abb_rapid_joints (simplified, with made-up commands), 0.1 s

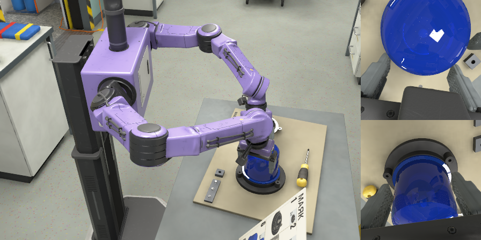R joints 119 59 55 103 88 76 127, 524 -252 967, 10 24 -97, -92 38 0, 89. L joints 95 -5 83 62 -56 -84 19, 528 -158 968, 8 -24 -97, -95 -31 0, 89. Torso joints 752. Base. Camera 388 -1187 1864, -9 79 -61, 100 9 -3
T_ROB_R: MoveAbsJ [118.7,58.8,55.2,103.1,88.4,76.1,127.0], v10, fine, tool0;
T_ROB_R: g_MoveTo 88.6;
T_ROB_L: MoveAbsJ [95.4,-5.5,82.6,62.4,-56.0,-83.9,19.2], v10, fine, tool0;
T_ROB_L: g_MoveTo 88.6;
Set_torso [752.4];
Set_base [0.0,0.0,0.0];

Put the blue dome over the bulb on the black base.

T_ROB_R: MoveAbsJ [118.8,59.2,55.1,103.0,88.6,76.4,126.1], v20, fine, tool0;
T_ROB_R: g_MoveTo 88.5;
T_ROB_L: MoveAbsJ [95.3,-4.8,82.8,63.0,-56.0,-83.7,18.8], v30, fine, tool0;
T_ROB_L: g_MoveTo 88.5;
